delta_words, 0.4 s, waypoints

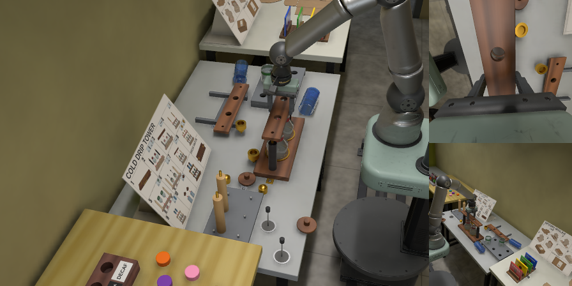R 144 1033 1289, 0 100 0, -95 0 31, 61. Camera 1217, -6 67 74, 100 8 0

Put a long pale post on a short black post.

R down 14 tipaway 0 close 10
